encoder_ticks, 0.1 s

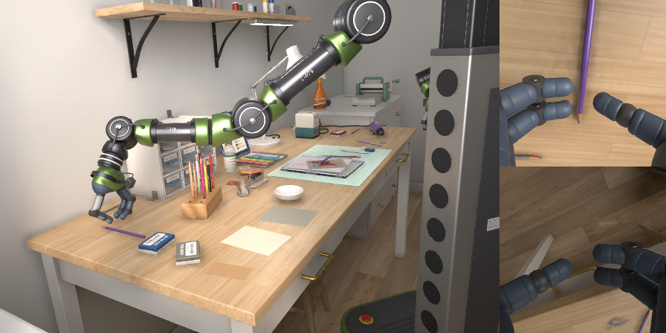R joints 17 5 120 -31 -96 -139, 463 -398 812, 0 0 -100, -35 94 0, 17, tips 0 -18 130, 12 17 131, -12 16 131. L joints 75 47 47 -34 -72 -120, 202 897 771, 0 0 -100, -65 76 0, 17, tips 0 18 129, 12 -17 131, -12 -16 131. Torso joints 500. Base. Camera -849 856 1188, 91 -30 -28, -33 -94 -6
2246,2106,3410,1698,950,467,17,0,-18,130,12,17,131,-12,16,131,2901,2581,2580,1662,1234,683,17,0,18,129,12,-17,131,-12,-16,131,500,0,0,2048

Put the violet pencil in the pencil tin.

2246,2106,3410,1698,950,467,17,0,-18,130,12,17,131,-12,17,131,2901,2582,2574,1661,1237,685,17,0,18,129,12,-16,131,-12,-17,131,500,0,0,2048
